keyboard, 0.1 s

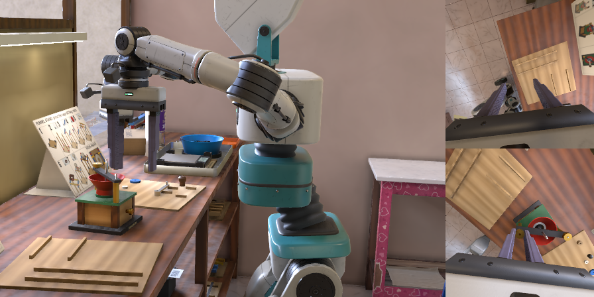R -277 377 1687, 0 100 0, -49 0 87, 24. L -183 299 1344, 0 100 0, -97 0 25, 75. Base. Camera 573, 1 19 98, 100 -3 0

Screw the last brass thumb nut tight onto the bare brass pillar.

R> x13
